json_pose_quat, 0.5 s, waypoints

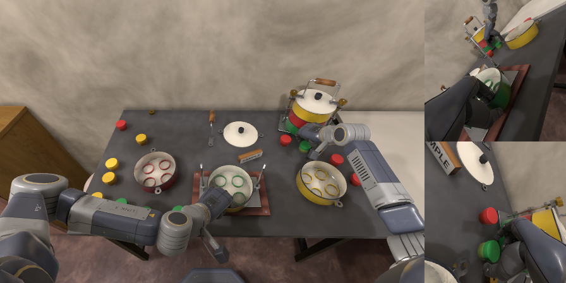R 600 -378 813, 18 -29 -94, 84 54 0, 32, tips 15 14 124, 15 79 125, 6 44 75, -10 40 66, -21 39 59. L 338 -38 812, 19 -17 -97, -74 62 -26, 0, tips 17 -40 123, 21 -55 125, 4 -50 122, -12 -48 121, -26 -51 109. Base. Head 0 50. Camera 110 -1 1417, 64 0 -77, 0 -100 0
{"right": {"position": [0.600, -0.378, 0.813], "rotation": [0.151, 0.475, 0.863, -0.083], "gripper": 0.032, "thumb": [0.015, 0.014, 0.124], "index": [0.015, 0.079, 0.125], "middle": [0.006, 0.044, 0.075], "ring": [-0.010, 0.040, 0.066], "little": [-0.021, 0.039, 0.059]}, "left": {"position": [0.338, -0.038, 0.812], "rotation": [0.052, -0.419, 0.899, -0.118], "gripper": 0.000, "thumb": [0.017, -0.040, 0.123], "index": [0.021, -0.055, 0.125], "middle": [0.004, -0.050, 0.122], "ring": [-0.012, -0.048, 0.121], "little": [-0.026, -0.051, 0.109]}, "base": [0.000, 0.000, 0.000], "head": [0.002, 0.871]}

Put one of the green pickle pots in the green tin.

{"right": {"position": [0.600, -0.378, 0.812], "gripper": 0.021, "thumb": [0.015, 0.021, 0.124], "index": [0.015, 0.071, 0.125], "middle": [0.006, 0.044, 0.074], "little": [-0.021, 0.039, 0.060]}, "left": {"position": [0.339, -0.037, 0.812], "rotation": [0.052, -0.420, 0.899, -0.118], "gripper": 0.009, "thumb": [0.016, -0.033, 0.123], "index": [0.020, -0.064, 0.125], "middle": [0.004, -0.058, 0.123], "ring": [-0.012, -0.057, 0.121], "little": [-0.027, -0.059, 0.109]}, "head": [0.001, 0.871]}
